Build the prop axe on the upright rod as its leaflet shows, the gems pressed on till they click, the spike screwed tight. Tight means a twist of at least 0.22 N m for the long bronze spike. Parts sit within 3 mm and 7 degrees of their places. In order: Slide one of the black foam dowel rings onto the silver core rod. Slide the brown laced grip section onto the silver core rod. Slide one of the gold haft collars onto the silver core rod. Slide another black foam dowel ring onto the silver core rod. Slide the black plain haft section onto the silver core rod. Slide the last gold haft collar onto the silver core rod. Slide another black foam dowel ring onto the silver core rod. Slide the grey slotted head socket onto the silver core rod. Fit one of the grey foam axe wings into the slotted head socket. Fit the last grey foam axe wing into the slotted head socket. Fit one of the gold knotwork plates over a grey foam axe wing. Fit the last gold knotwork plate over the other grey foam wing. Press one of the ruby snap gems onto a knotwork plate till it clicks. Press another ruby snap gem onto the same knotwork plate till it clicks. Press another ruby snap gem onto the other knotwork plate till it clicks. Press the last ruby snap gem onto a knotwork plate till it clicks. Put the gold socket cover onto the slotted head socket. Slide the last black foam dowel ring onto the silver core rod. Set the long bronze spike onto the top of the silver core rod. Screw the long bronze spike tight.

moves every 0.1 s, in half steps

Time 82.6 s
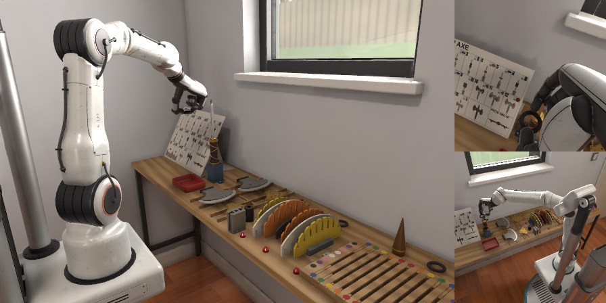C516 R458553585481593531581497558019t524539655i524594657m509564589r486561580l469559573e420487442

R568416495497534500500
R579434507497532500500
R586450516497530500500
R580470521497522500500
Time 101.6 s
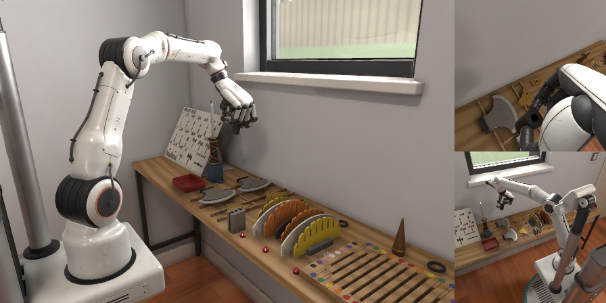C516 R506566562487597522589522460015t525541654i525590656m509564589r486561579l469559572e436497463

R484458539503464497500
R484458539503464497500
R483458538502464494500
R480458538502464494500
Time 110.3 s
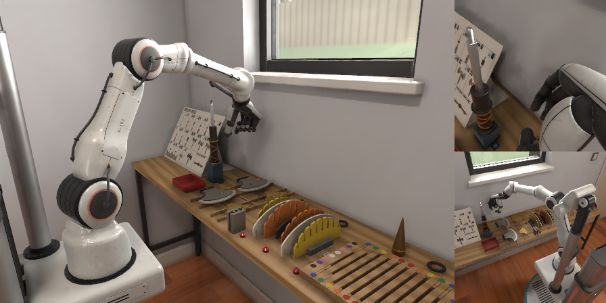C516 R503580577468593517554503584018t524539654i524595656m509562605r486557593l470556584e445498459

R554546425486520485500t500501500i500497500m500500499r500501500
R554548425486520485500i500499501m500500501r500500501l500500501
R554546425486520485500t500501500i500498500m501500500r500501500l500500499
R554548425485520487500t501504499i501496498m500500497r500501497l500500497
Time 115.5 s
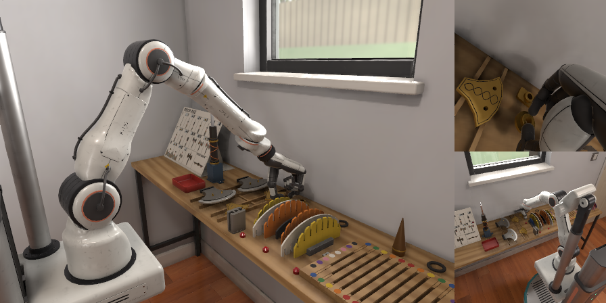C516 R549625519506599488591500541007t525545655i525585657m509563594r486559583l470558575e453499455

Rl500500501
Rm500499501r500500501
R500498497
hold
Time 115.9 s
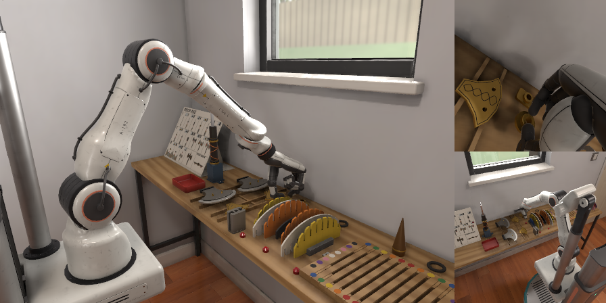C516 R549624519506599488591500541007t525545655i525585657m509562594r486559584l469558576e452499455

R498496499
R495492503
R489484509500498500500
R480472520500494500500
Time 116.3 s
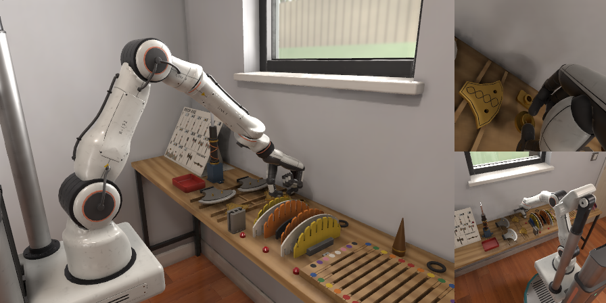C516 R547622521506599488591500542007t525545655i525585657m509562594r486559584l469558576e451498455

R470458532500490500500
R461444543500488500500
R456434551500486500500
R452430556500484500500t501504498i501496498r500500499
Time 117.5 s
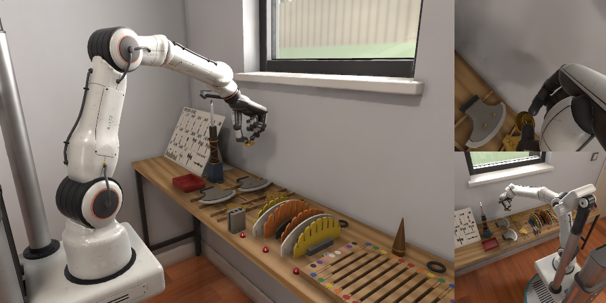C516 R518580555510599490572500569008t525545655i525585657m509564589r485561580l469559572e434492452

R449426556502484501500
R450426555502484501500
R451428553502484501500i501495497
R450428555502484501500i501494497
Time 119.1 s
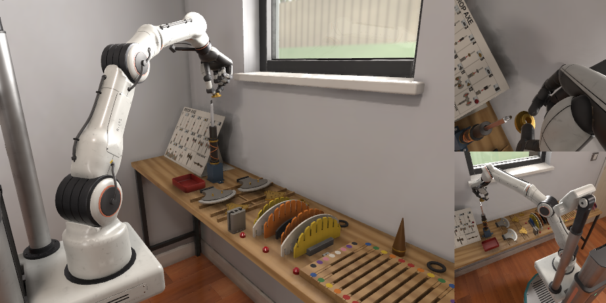C516 R487538593513599494544500590008t525545655i525585657m509564589r486561580l469559572e434500470

Rt500503498m500499503r500499503l501499502
Rm500499504r500499503l501499503
R497498497503500503500m500499503r500499502
R493498499506500505500
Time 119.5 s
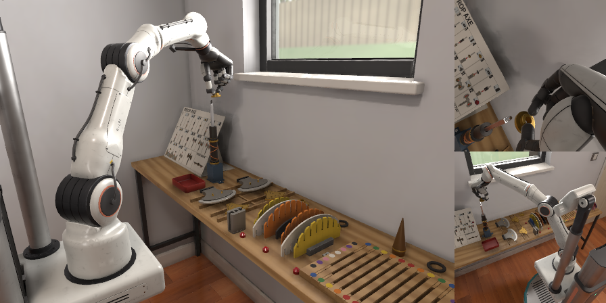C516 R487538593511599496544499590007t525545655i526585657m509563593r486560583l469558575e434500470

R487500500511500509500
R483502501516500512500
R482504503518500513500i500496498m500500501r500500501l501499501
R483510501515500513500t500504499l501500500
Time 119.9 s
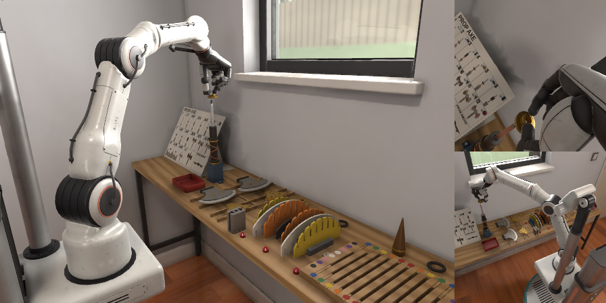C516 R483539595503600506544493589007t525545655i525585657m509562594r486559584l470557576e432497465

R490520499509500508500t500505499i500495498m500501499r500501499
R497526497t500504499i501496498m500501497r500501497l500501498
R498528496502500504500
R498526496505500507500t500503498m500499500r499500500l501500500
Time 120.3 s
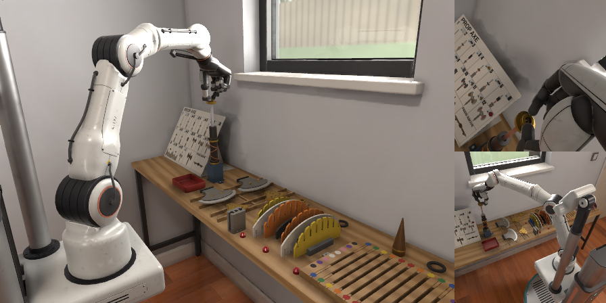C516 R482546595499600509544492589007t525545655i525585657m509563592r486560582l469558574e432495462

R501518496508498512500i500497498m500499502r500499502l501499502
R501514496510498519500
R503518497513498527500t500504499
R504520495515496532500i501496498r500501499l500501499
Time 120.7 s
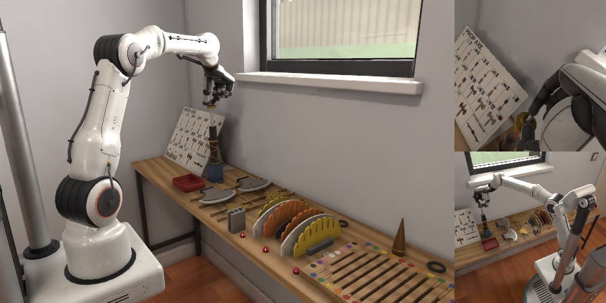C516 R481549595486598516544492589007t524545655i525585657m509562594r486559584l470557576e434495460

R502522494517496533500t501505498i501495498m500501498r499501498l500501498
R501522496517498536500t501506498i501494498m500501497r499501497l500501498
R503524497517498536500m500501497l500501498
R503528497515498532500i501494497r500501498
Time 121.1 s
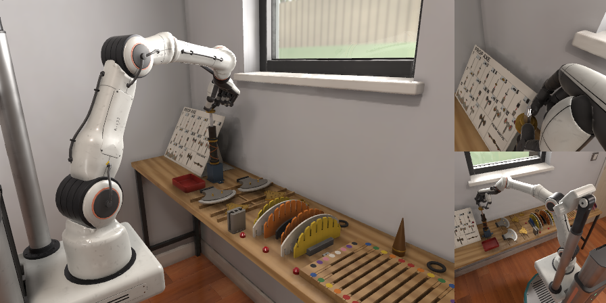C516 R480555596459587528544492589007t525546655i525585657m509564590r485560581l469559573e439496460

R501544496510498519500m500500498
R500558497
R500554497
R500538497
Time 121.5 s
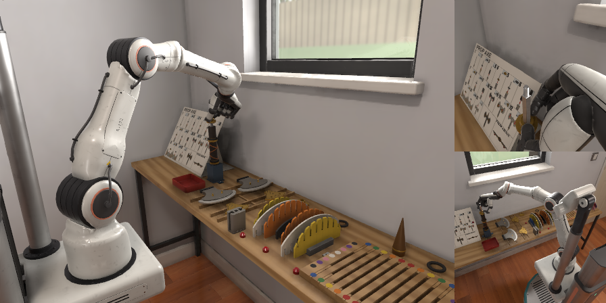C516 R480566596454584530544492589007t525545655i525584657m509564589r486561580l469559573e441497461

R498524496
R498516496i501495498r500501499
R500508497t500504498i500497499m500500501
Rt500503498m500500503r500499501l501499501
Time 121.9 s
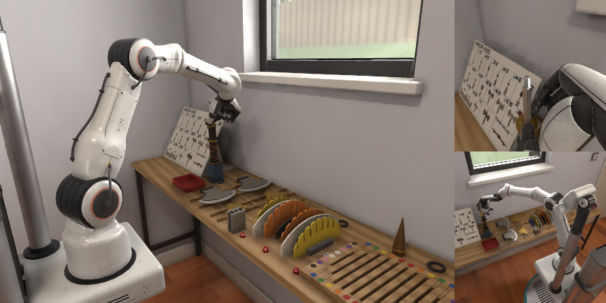C516 R480570596454583530544492589007t525546655i525585657m509564589r486561580l469559573e442498462

Rm500499504r500498503l501499502
Rm500499504l501499503
Rt500502499i500498499m500500502
Rt500501500i500499500m500501499r500500499l500500499
Rt500499500i500501500m500501498r500501498
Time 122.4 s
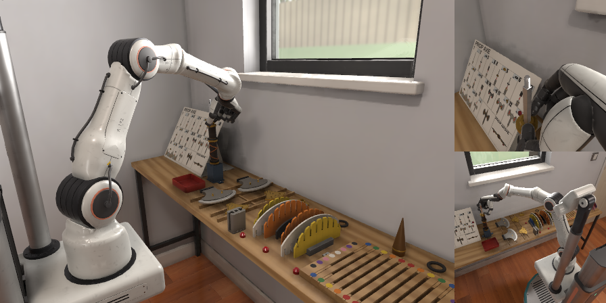C516 R480570596454584530544492589007t525545655i525585657m509563593r486560582l469558574e442498462

Rt500498500i500502500m500500498
Rt500497500i500503500
Rt500497500i499503500
Rt500495500i499507499m500499506r500500504l501499505
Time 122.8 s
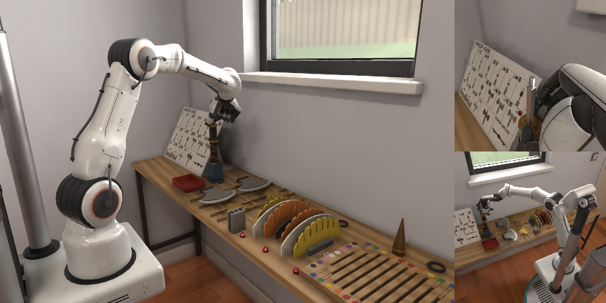C516 R480570596454584530544492589012t524542654i525588657m509563592r486560581l469558574e442498462

Rt500497500m500500508r500500506
Rm500500509r500499506l500499503
Rm499499507l501498504
R500496497m499499505r499500503l501498504
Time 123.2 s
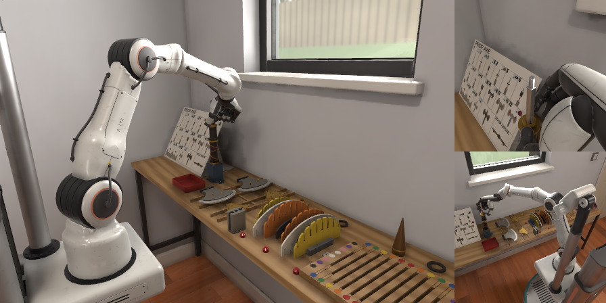C516 R480570596454584530544492589017t524540654i524594656m509562603r486559588l470555580e442498462

R500488497r499500503l501499504
R501478496m500500502r500500503
R520472489r500499502l500500502
R544474480
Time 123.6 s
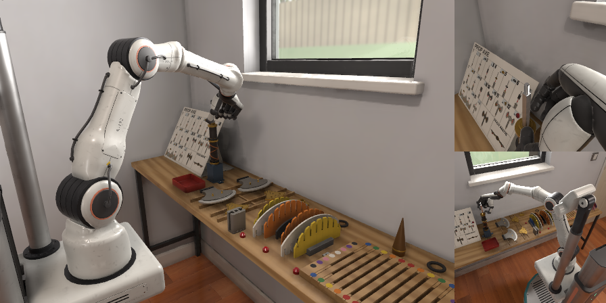C516 R483565594454584530544492589017t524540655i524594656m509561605r486559592l470555584e442497461

R558482473r500499501
R558490473r500499501
R545494478r500499501
R527496487r500499501
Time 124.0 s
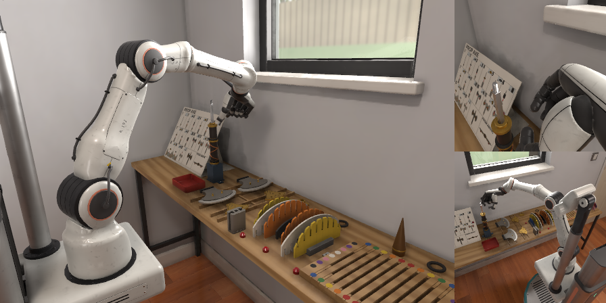C516 R494564590454583530544492589017t524540655i524594656m509561605r486558593l469555584e446499461

R509496492
R501498496
R500498497
hold
R501498496t499497500i499503500
R505500488500502500500t499493500i499507500
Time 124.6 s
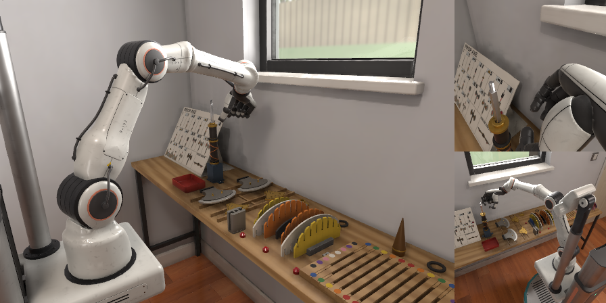C516 R495564589454584530544492589018t524539654i524595656m509561605r486557594l469555584e447499461

R510504479498506499500
R521510463494512498500
R531514445491516498500
R543518429490518496500t500499500
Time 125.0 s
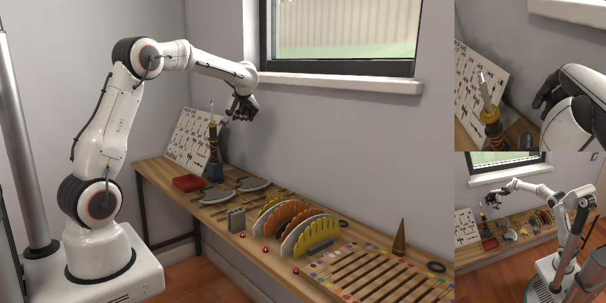C516 R500566582457585531551495586027t523533654i523601656m509561605r486557594l469555584e445496456

R551522417488522495500
R556520414488524495500
R557518412488524495500
R557518412490522496500
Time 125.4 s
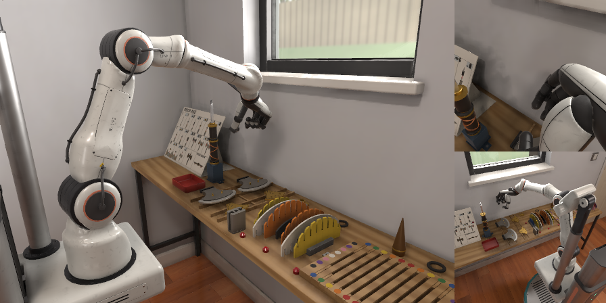C516 R511571566464588531564499577028t523532655i523601656m509561605r486557594l469555584e441492448

R559518411490522496500
R559516411490524496500
R560514412491524495500
R560514412491522495500
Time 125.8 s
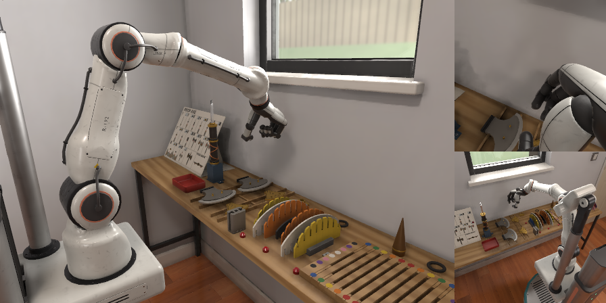C516 R526575544473591532579502562028t523532655i523601656m509561605r486557594l469555584e439490441

R560514412490522496500
R562514410491524498500
R560514409491524498500
R559514411493524496500
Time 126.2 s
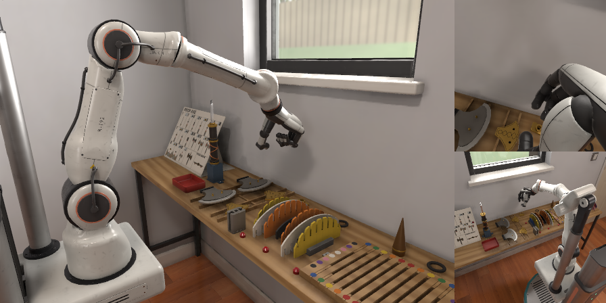C516 R539579524479593532588504547028t523532655i523601656m509561605r486557594l469555584e438489437

R559514411493524496500
R559516411491522498500
R559516411493522499500
R559518411493522499500
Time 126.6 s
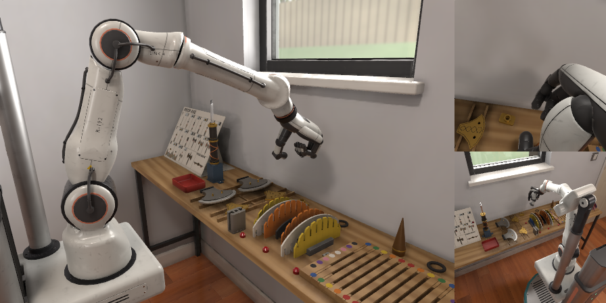C516 R553583505486594531595505530028t523532655i523601656m509561605r486557594l469555584e440490435

R559520411494522498500
R559520413494522498500
R559522411493522499500
R557524412493522499500
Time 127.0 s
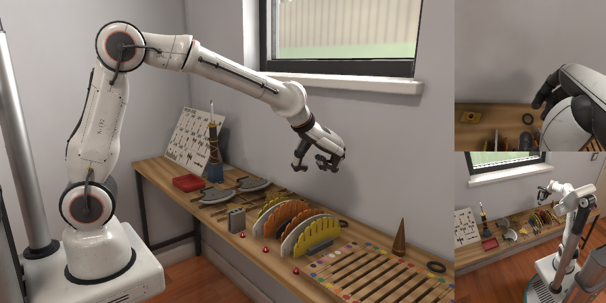C516 R566588485491595530599506514028t523532655i523601656m509561605r486557594l469555584e445491433

R558524415493522499500
R559526413493522499500
R560528415494520498500
R561532418496520499500
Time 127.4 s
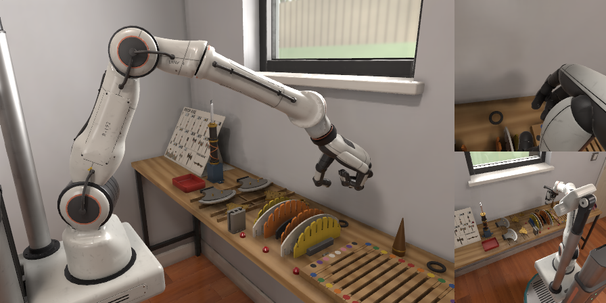C516 R579594466495596528600506498028t523532655i523601656m509561605r486557594l469555584e453494431

R562534419496520499500
R564538420494520498500
R565538424494518498500
R569542430494516498500
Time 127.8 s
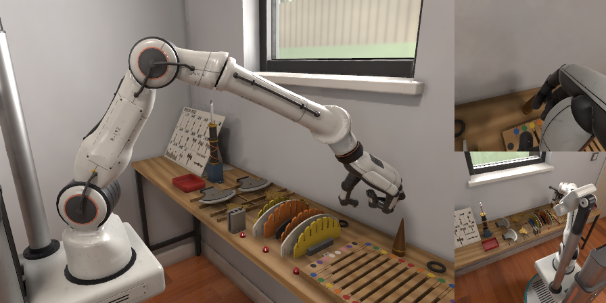C516 R593602449498597526598507484028t523532655i523601656m509561605r486557594l469555584e465500428

R570544434495516496500
R574548439495516496500
R577550445495516496500
R577552450497514495500
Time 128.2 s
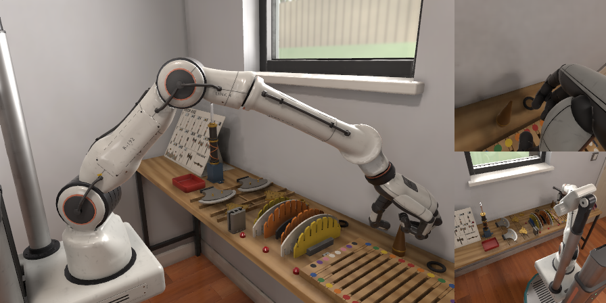C516 R607611436500597524596506474028t523532655i523601656m509561605r486557594l469555584e479511425

R576550458497512492500
R570542468497510492500
R558534476497508492500
R540524484497506492500
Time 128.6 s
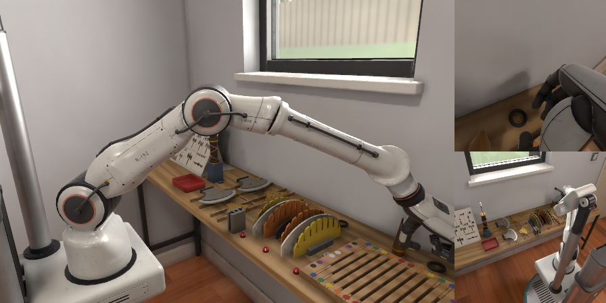C516 R623622428505597522594503466028t523532655i523601656m509561605r486557594l469555584e490525423

R522514493498504493500
R511504496
R503500500
hold
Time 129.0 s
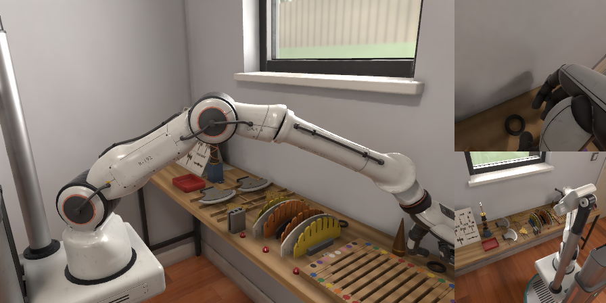C516 R628625425508597521593500464028t523532655i523601656m509561605r486557594l469555584e492529423

hold
hold
hold
R497496503
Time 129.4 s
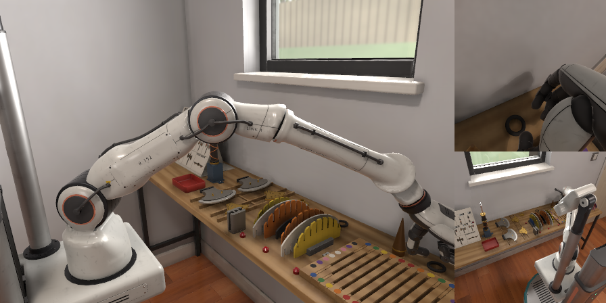C516 R628625426508597521593500464028t523532655i523601656m509561605r486557594l469555584e492528423

hold
R497496503
hold
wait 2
R500502503
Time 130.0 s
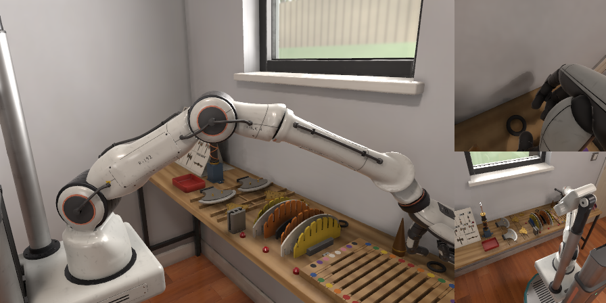C516 R628625426508597521593500464028t523532655i523601656m509561605r486557594l469555584e492528423

R502510510
R504522517
R506530521
R503534515
